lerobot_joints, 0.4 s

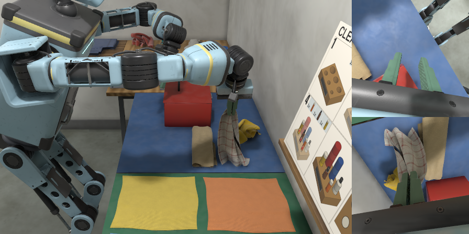R joints 122 20 -105 52 -63 78 -63, 657 -159 211, 1 26 -97, -100 -2 -2, 3. L joints 117 39 -94 109 -63 75 -68, 401 85 205, -31 -34 -89, -72 69 -1, 32. Torso joints 434. Base. Camera 473 -1208 769, 0 87 -48, 100 0 0
{"right_j1.pos": 122.0, "right_j2.pos": 20.3, "right_j3.pos": -105.2, "right_j4.pos": 51.8, "right_j5.pos": -63.3, "right_j6.pos": 77.7, "right_j7.pos": -63.2, "right_grip.pos": 2, "left_j1.pos": 116.9, "left_j2.pos": 38.5, "left_j3.pos": -94.2, "left_j4.pos": 109.0, "left_j5.pos": -63.0, "left_j6.pos": 74.8, "left_j7.pos": -67.7, "left_grip.pos": 29, "t1.pos": 434.5, "forward.pos": 0.0, "left.pos": 0.0, "turn_left.pos": 0.0}

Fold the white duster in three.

{"right_j1.pos": 127.5, "right_j2.pos": 18.8, "right_j3.pos": -104.3, "right_j4.pos": 52.3, "right_j5.pos": -63.8, "right_j6.pos": 86.4, "right_j7.pos": -69.4, "right_grip.pos": 0, "left_j1.pos": 113.8, "left_j2.pos": 42.6, "left_j3.pos": -93.3, "left_j4.pos": 108.5, "left_j5.pos": -57.8, "left_j6.pos": 66.8, "left_j7.pos": -63.8, "left_grip.pos": 32, "t1.pos": 433.7, "forward.pos": 0.1, "left.pos": 0.1, "turn_left.pos": 0.0}
